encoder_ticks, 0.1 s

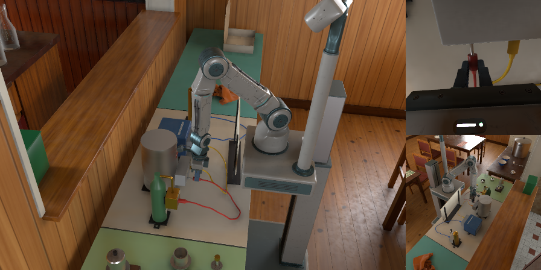R joints -23 42 -3 138 -34 -3 54, 368 110 836, 4 1 -100, 1 -100 -1, 16. Torso joints 600. Base. Camera 176 1399 2045, 11 -80 -60, -99 -15 3
1785,2523,2009,3624,1665,2012,2661,16,600,0,0,2048

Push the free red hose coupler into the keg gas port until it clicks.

1797,2524,2017,3615,1662,2019,2660,0,600,0,0,2048
